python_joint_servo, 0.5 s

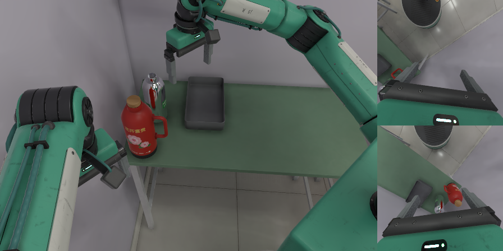R joints 107 13 -71 77 -77 115 -109, 578 -11 482, 0 0 -100, 0 100 0, 110. L joints -6 131 28 112 135 -89 34, 434 347 475, 0 0 -100, 0 100 0, 110. Torso joints 646. Base. Camera 132 381 957, 49 -42 -77, -66 -75 -1
right.servo_j([1.875, 0.219, -1.241, 1.350, -1.345, 2.011, -1.910])
right.gripper.move(0.110)
left.servo_j([-0.104, 2.291, 0.482, 1.954, 2.351, -1.559, 0.601])
left.gripper.move(0.110)
torso.move(0.646)
base.move(0.000, 0.000, 0.000)

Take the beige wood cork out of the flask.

right.servo_j([1.877, 0.221, -1.239, 1.358, -1.342, 2.011, -1.903])
left.servo_j([-0.096, 2.288, 0.481, 1.959, 2.351, -1.562, 0.604])
base.move(0.100, -0.037, 0.202)
